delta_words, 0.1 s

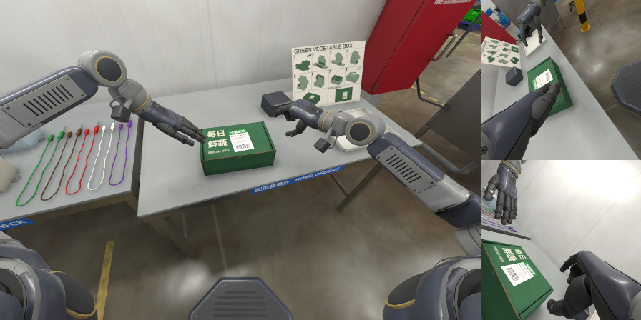R 140 382 475, -37 81 45, -56 -58 59, 39, tips 15 10 124, 15 84 126, 7 43 74, -10 40 66, -22 39 60. L -213 388 377, -23 97 -9, -91 -24 -34, 30, tips 55 -104 74, 27 -144 97, 5 -153 102, -18 -145 98, -40 -123 85. Base. Head 0 50. Camera 588, 0 77 64, 100 0 0

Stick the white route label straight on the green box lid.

done
